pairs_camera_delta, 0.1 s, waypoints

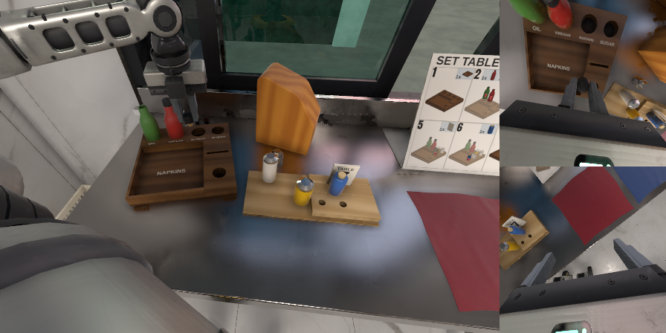R 383 102 202, 23 35 91, 85 39 -37, 110. L -145 -119 516, 0 61 79, 99 -8 7, 22. Base. Head 32 47. Camera 472, 0 -68 -73

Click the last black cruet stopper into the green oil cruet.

R: position x=+0 y=+0 z=+0 rotation rx=+0.0 ry=+0.0 rz=+0.1 | L: position x=-66 y=-32 z=+26 rotation rx=+0.2 ry=+0.3 rz=+0.9 grip=-10 | base forward=+1 left=+0 turn_left=+0.0 | head pan=-0.2 tilt=-0.1
